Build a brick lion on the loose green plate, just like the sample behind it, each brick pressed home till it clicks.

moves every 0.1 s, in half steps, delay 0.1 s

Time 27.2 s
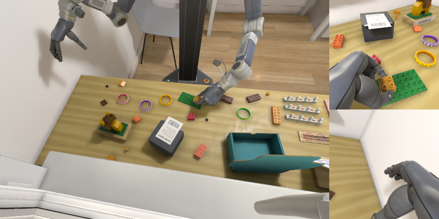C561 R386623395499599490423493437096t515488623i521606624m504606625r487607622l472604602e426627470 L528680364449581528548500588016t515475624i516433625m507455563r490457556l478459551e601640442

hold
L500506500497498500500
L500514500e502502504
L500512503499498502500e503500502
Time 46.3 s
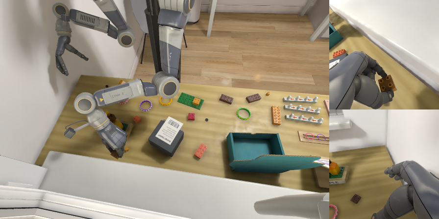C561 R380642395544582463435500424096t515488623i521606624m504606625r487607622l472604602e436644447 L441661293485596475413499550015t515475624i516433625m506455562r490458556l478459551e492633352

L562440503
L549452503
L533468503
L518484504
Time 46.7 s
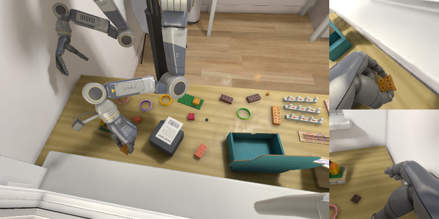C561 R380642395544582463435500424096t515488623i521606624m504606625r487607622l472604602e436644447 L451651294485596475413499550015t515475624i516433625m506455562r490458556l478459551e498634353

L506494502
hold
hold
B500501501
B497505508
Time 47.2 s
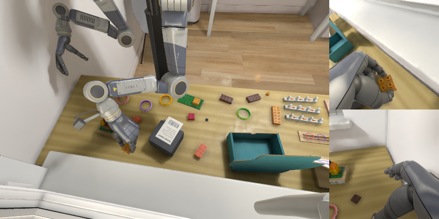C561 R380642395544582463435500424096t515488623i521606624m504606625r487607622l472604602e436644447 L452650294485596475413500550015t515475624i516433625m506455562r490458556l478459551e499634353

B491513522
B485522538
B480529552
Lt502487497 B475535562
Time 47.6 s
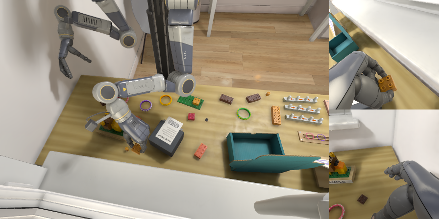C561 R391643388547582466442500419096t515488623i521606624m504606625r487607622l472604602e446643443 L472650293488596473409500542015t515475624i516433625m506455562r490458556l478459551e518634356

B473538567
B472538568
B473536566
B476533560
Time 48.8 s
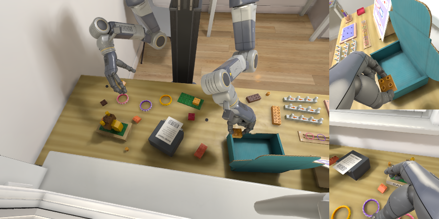C561 R448643368556582485473500404096t515488623i521606624m504606625r487607622l472604602e477644439 L556650306497596471400500509015t516475624i516433625m506455562r490458556l478459551e574634379

hold
hold
hold
L488504519500504500500
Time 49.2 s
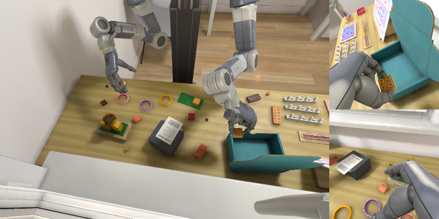C561 R449642368555582484473500404096t515488623i521606624m504606625r487607622l472604602e477644439 L557650307497596471400500509015t516475624i516433625m506455562r490458556l478459551e574634380

L477510535500510500500
L474516543500522500500
L474516543500532500500
L474516543500536500500
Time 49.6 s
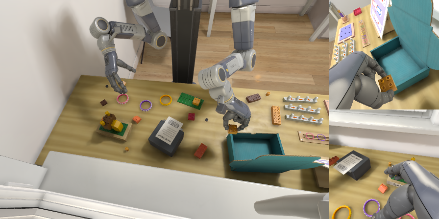C561 R448642368555582485473500404096t515488623i521606624m504606625r487607622l472604602e477644439 L552653314494596471402500521015t516475624i516433625m506455562r490458556l478459551e574639389

L476514540500536500500
L476514540500536500500
L476514537500536500500
L476514537500536500500
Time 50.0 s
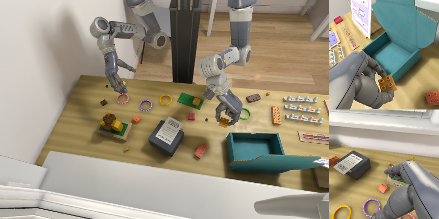C561 R449642368555582485473500404096t515488623i521606624m504606625r487607622l472604602e477644439 L547656321487596474410500544015t516475624i516433625m506455562r490458556l478459551e574643400

L477514538500536500500
L475512539500536500500
L475512539499536502500
L476512537499536502500e421490603
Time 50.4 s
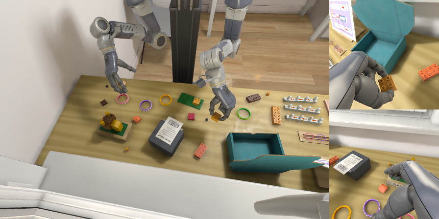C561 R449642368555582485473500404096t515488623i521606624m504606625r487607622l472604602e477644439 L540659330479596479428499569015t516475624i516433625m506455562r490458556l478459551e562646425

L476514537500536500500e427480590
L476514537498536499500
L476514537498536499500
L479514537500536500500
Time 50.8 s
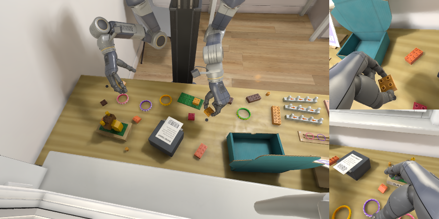C561 R448642368555582484473500404096t515488623i521606624m504606625r487607622l472604602e477644439 L534662338474596485449500586015t516475624i516433625m506455562r490458556l478459551e549641443

L479514537500536500500
L476514537500538500500
L476514537500538500500
L476514537500536500500
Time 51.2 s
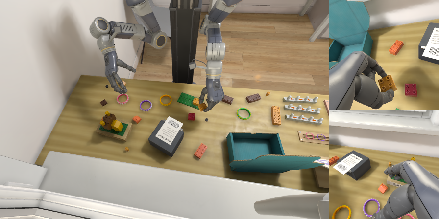C561 R448642368555582485473500404096t515488623i521606624m504606625r487607622l472604602e477644439 L529665346471596493476500597015t516475624i516433625m506455562r490458556l478459551e548637451

L476514537500536500500
L476512537500536500500
L476512537500536500500
L476514537500536500500
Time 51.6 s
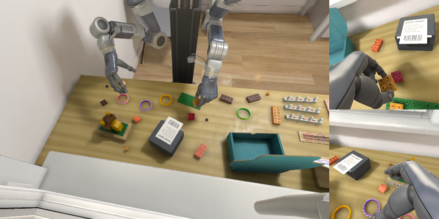C561 R448642368555582485473500404096t515488623i521606624m504606625r487607622l472604602e477644439 L524669355471596501503500600015t516475624i516433625m506455562r490458556l478459551e551635456

L476516537500536500500
L476516537500536500500
L476518537500536500500
L472526542500532500500
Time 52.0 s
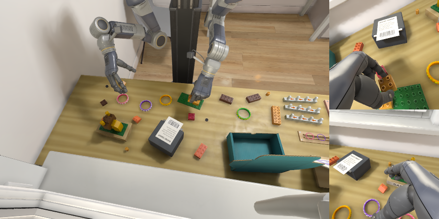C561 R448642368555582484473500404096t515488623i521606624m504606625r487607622l472604602e477644439 L518672363473596509530500595015t516475624i516433625m506455562r490458556l478459551e556634458

L471534543502526501500
L478536531502514501500
L489532517500504500500
L497520508
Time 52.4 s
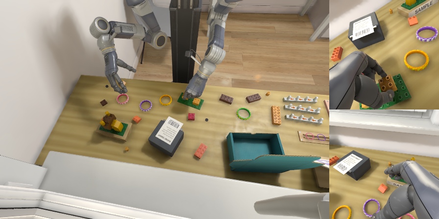C561 R448642369555582484473500404096t515488623i521606624m504606625r487607622l472604602e477644439 L513679370474596514545499589015t516475624i516433625m506455562r490458556l478459551e558633461

hold
hold
hold
L500500500497500500500
L500504500496500499500
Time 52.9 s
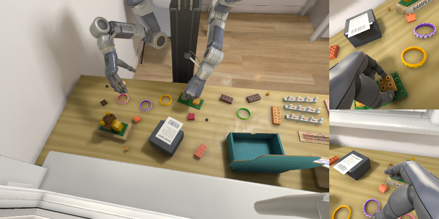C561 R448642368555582484473500404096t515488623i521606624m504606625r487607622l472604602e477644439 L513681371474596513545500589015t516475624i516433625m506455562r490458556l478459551e558632461

L502506501
L500506503
L502504501
L502504501
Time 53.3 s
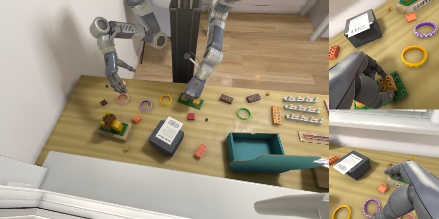C561 R448642368555582484473500404096t515488623i521606624m504606625r487607622l472604602e477644439 L513682371474596512545501589015t516475624i516433625m506455562r490458556l478459551e558632462

hold
hold
L499508502497500500500t501483496i502517495m500500501r500499500
L500516503493498502500t503470489i505530487m500500502r500500501l501500501
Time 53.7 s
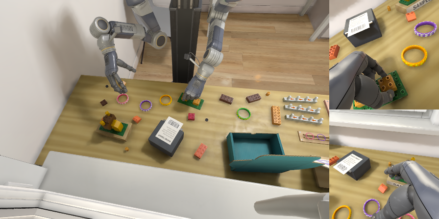C561 R448642369555582484473500404096t515488623i521606624m504606625r487607622l472604602e477644439 L513683370474596511545501589015t516475624i516433625m506455563r490458556l478459551e558632462

L502518504493500502500t505457480i508541478m500500501
L503518502496500502500
L503520502497500500500t505457480m500500499r499499499
L500520503500500500500t504458480i508541477l500500499
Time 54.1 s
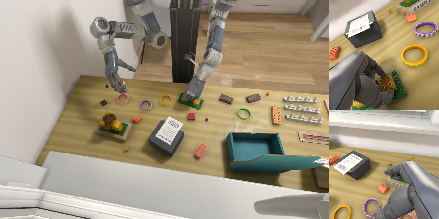C561 R448642369555582484473500404096t515488623i521606624m504606625r487607622l472604602e477643439 L513684370472596507544507589013t517473624i515433625m506455564r490458557l479459552e559631464

L499520502508500496500i509542478
L500520500512500494500
L500518500509500495500
hold
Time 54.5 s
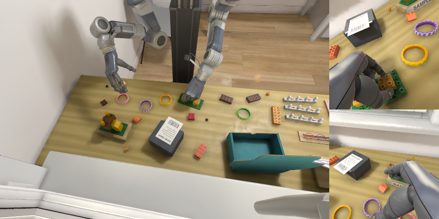C561 R449642369555582484473500404096t515488623i521606624m504606625r487607622l472604602e477643439 L513684370474596511545502590013t517472623i515432625m506455563r490457556l478459551e558632461

hold
L502508501501500498500
L502498501t502468487i506533486
L500498500t501489497i502512497
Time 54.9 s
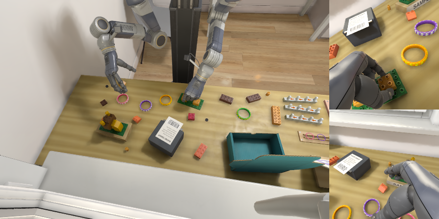C561 R448642369555582484473500404096t515488623i521606624m504606625r487607622l472604602e477644439 L513684370475596511545501589013t516472623i515432625m506455563r490457556l478459551e558632461

Lt500501500i500499500
Lt501501500i500498500
Lt500502500i500497500
Lt500503500i500496500
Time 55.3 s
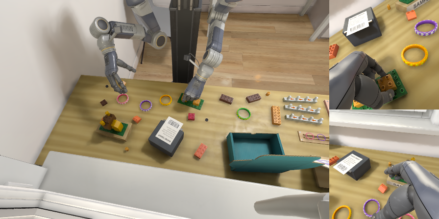C561 R448642368555582484473500404096t515488623i521606624m504606625r487607622l472604602e477644439 L513684370475596512545500590017t517475624i515430625m506455563r490457556l478459551e558633461

Lt499507500i500495500m500501505r500502503l500500503
Lt499505500i500497500m500502507r500501503l500501503
L503496500t499502500i500500501m500501507r500502506l501502506
L508482499i500501500m500500506r500501504l500501504
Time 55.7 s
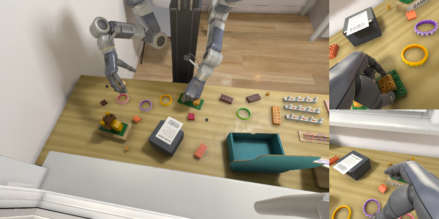C561 R448642368555582484473500404096t515488623i521606624m504606625r487607622l472604602e477644439 L513684370475596512545500590024t516480624i515425625m506457569r490458559l478459554e558633461

L520468498499498502500t499503500i500497500m500499504l500500503
L546468493499490502500i500497500m500500502r500500502l500500502
L573476488500480503500m500500502r500500502
L578486488502472504500m500500501r500500502e475486516
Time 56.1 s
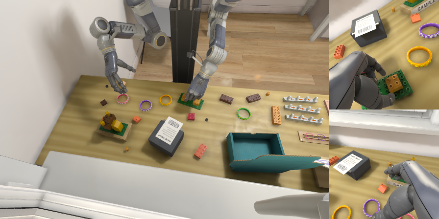C561 R448642368555582484473500404096t515488623i521606624m504606625r487607622l472604602e477644439 L518678369474596510541501591027t515482624i515424625m506457573r490459563l478460558e558632462

L571492487502468504500r500500502l501500501
L566496491503466505500
L564496489501464506500e496490512
L564498489501464506500e506490512
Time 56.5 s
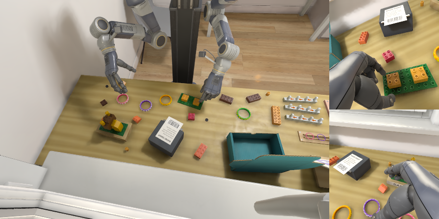C561 R448642368555582484473500404096t515488623i521606624m504606625r487607622l472604602e477644439 L535676366468595505516501599028t515483624i515423626m506457574r490459565l479461559e553628466

L566498491501466506500e508492509
L566496491501466506500e498494506
L564498489499464504500e496496505
L564498489499464504500e499496504
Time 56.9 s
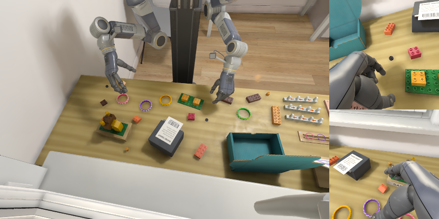C561 R449642369555582484473500404096t515488623i521606624m504606625r487607622l472604602e477644439 L550675363463593495489501599028t515483624i515423626m506457574r490459565l479461559e553627468

L563498491499466504500e503498502
L563496491499466504500e503500500
L565496492499464504500e503502500
L566496491496464505500e501504498
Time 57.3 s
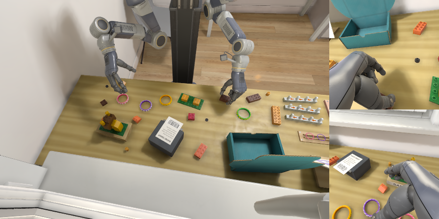C561 R448642368555582484473500404096t515488623i521606624m504606625r487607622l472604602e477644439 L564675360462591485463500593028t515483624i515423626m506457574r490459565l479461559e554627468

L563498491496466505500e501506496
L561498490496466505500e499506492
L561498490498464503500e499508489
L563496491498464503500e497512485
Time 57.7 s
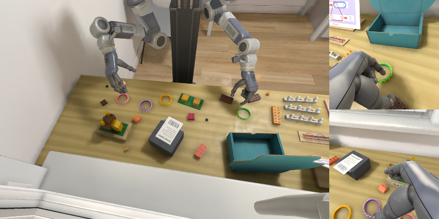C561 R449642368555582484473500404096t515488623i521606624m504606625r487607622l472604602e477644439 L578674358464589473440500580028t515483624i515423626m506457574r490459565l479461559e554628466

L563496491496466505500e494514482
L563498491495466503500e493516479
L563498491496464502500e497516478
L563496491496464502500e497518475
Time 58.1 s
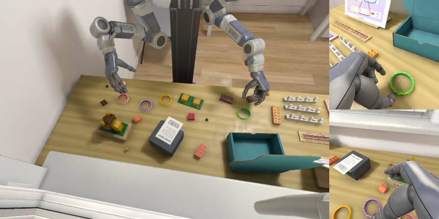C561 R448642368555582484473500404096t515488623i521606624m504606625r487607622l472604602e477644439 L592674355470587461421500561028t515483624i515423626m506457574r490459565l479461559e553632462

L561496490496464502500e492520468
L560498491496464502500e481524457
L561496490495466503500e478524450
L567496489494468501500e489526446
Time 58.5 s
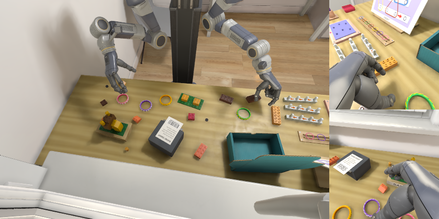C561 R449642368555582484473500404096t515488623i521606624m504606625r487607622l472604602e477644439 L606673352481585452407500537028t515483624i515423626m506457574r490459565l479461559e550637453

L568496488496472499500e500526444
L560496489497482500500e506522451
L545496492499492502500
L524498499
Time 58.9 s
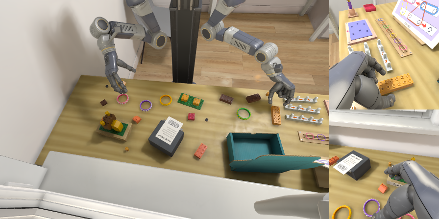C561 R449642368555582485473500404096t515488623i521606624m504606625r487607622l472604602e477644439 L620672349489584447402500521028t515483624i515423626m506457574r490459565l479461559e551642442

hold
hold
hold
L499500502
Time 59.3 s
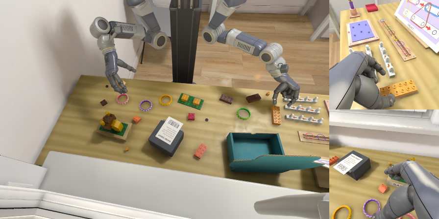C561 R449642368555582484473500404096t515488623i521606624m504606625r487607622l472604602e477644439 L622672349489584447402499520028t515483624i515423626m506457574r490459565l479461559e551642441

hold
hold
L499500502
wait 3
L497518490501502498500
L496536479501506498500
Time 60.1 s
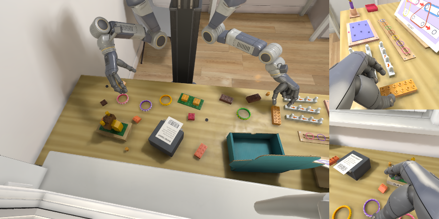C561 R449642368555582484473500404096t515488623i521606624m504606625r487607622l472604602e477644439 L622673349489584447402500520028t515483624i515423626m506457574r490459565l479461559e552642441

L493544474498506499500
L493544474498504499500
L495538481
L497528488
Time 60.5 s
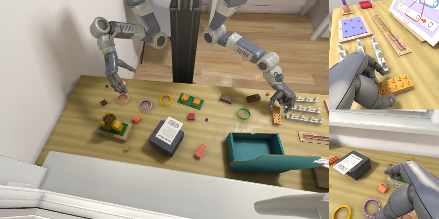C561 R449642368555582485473500404096t515488623i521606624m504606625r487607622l472604602e477644439 L620681343487584447403501524028t515483624i515423626m506457574r490459565l479461559e553643439

L497514495
L498502499
hold
hold
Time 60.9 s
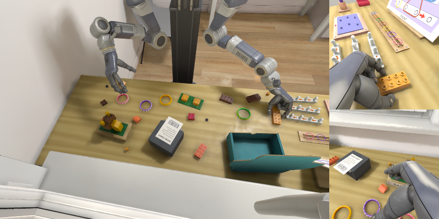C561 R449642368555582485473500404096t515488623i521606624m504606625r487607622l472604602e477644439 L620685342488584447403501524028t515483624i515423626m506457574r490459565l479461559e553643438

hold
hold
L500498503
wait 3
Lt500495501i500506500
hold
Li500506500
Lt500495500i500506500
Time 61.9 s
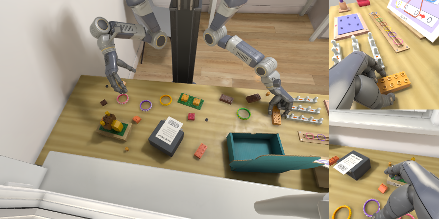C561 R449642368555582485473500404096t515488623i521606624m504606625r487607622l472604602e477644439 L620685342488584447403501524022t515479625i515428626m506457574r490459565l479461559e553643438

Lt500494500i500506500
Li500506500
Lt500498499i500503499
Lt500493498i501508498m500500499r500500499l500500499
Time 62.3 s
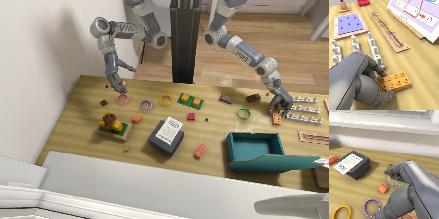C561 R449642368555582485473500404096t515488623i521606624m504606625r487607622l472604602e477644439 L620685342488584447403501524016t515476625i515432626m506457574r490459565l479461559e553643438

Lt501488497i502512497m500500497r500500497l500500497
Lt501486497i502513497l501500497
Lt502486496i502514496m500500497r500500497
Lm500500497r500500497l501499498
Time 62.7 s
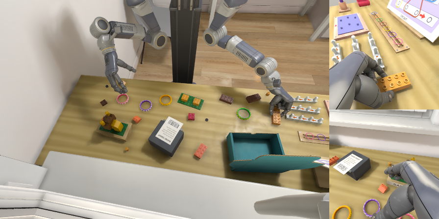C561 R449642368555582485473500404096t515488623i521606624m504606625r487607622l472604602e477644439 L620685342488584447403501524015t515475624i515434626m506457571r490459562l479461556e553643438

L499488502t501486497m500500497l500500498
L493472502m500500497r500499497l500500498
L475464509500504500500m500500497l500500498
L449466516500512500500
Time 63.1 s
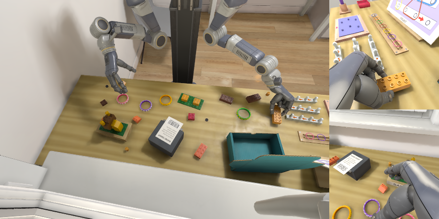C561 R449642368555582485473500404096t515488623i521606624m504606625r487607622l472604602e477644439 L619681342487584447403501524015t515475624i515434625m507457567r490459559l479460554e553643439

L435472518500522500500m500500497r500499497l500499498
L435482518499530502500
L439490516499534502500
L442494515500536500500m500499498r500499499l500499499
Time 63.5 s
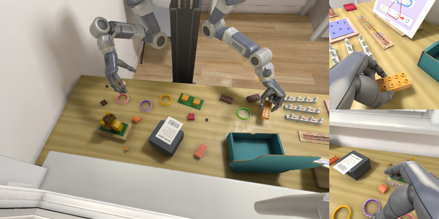C561 R448642368555582484473500404096t515488623i521606624m504606625r487607622l472604602e477644439 L605676345478584450409501541015t515475624i515434625m507457564r490458556l478459552e552639448

L442494515500536500500
L442496515500536500500
L442496515500536500500
L442494515499536502500
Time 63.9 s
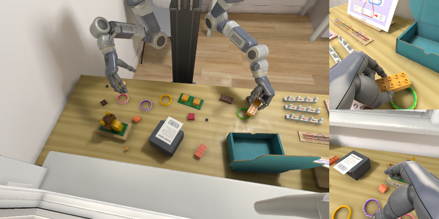C561 R449642368555582485473500404096t515488623i521606624m504606625r487607622l472604602e477644439 L590675349464584460426501567015t515475624i515434625m507456563r490457556l478458551e557634460

L442494513499536502500
L442494513500536500500
L440496514500534500500
L440496514502534501500
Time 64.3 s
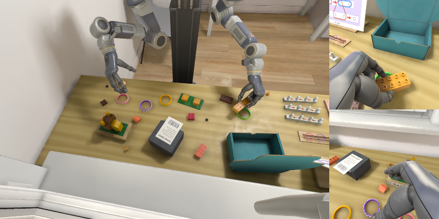C561 R449642368555582484473500404096t515488623i521606624m504606625r487607622l472604602e477644439 L576674352455584470446501584015t515475624i515434625m507456563r490457556l478458551e565630465

L440494514500536500500e544486509
L440494514500536500500
L440496514500536500500
L440496514500536500500
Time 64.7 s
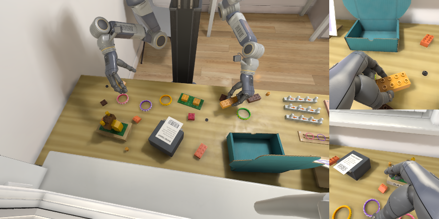C561 R449642368555582484473500404096t515488623i521606624m504606625r487607622l472604602e477644439 L563673356449584484471500596015t515475624i515434625m507456563r490457556l478458551e573627466

L440496514500534503500
L439494513500534503500
L440494511500536500500
L439494513500536500500
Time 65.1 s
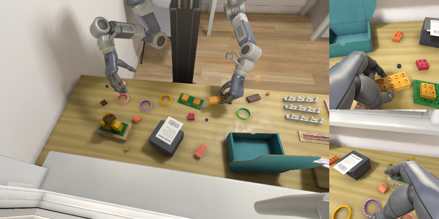C561 R449642368555582484473500404096t515488623i521606624m504606625r487607622l472604602e477644439 L549672359446584499498500600015t515475624i515434625m507456563r490457556l478458551e580628463

L439496513500536500500
L439494513500536500500
L438496515500534500500
L436496513500534500500
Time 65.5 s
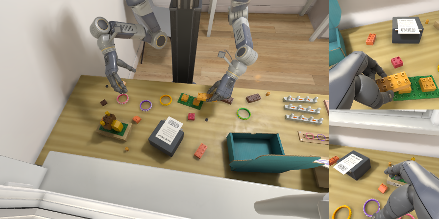C561 R449642368555582484473500404096t515488623i521606624m504606625r487607622l472604602e477644439 L538672362447584512522500598015t515475624i515434625m507456563r490457556l478458551e583631459

L432502515500532500500
L430510518500524500500
L442518515500514500500
L467524510
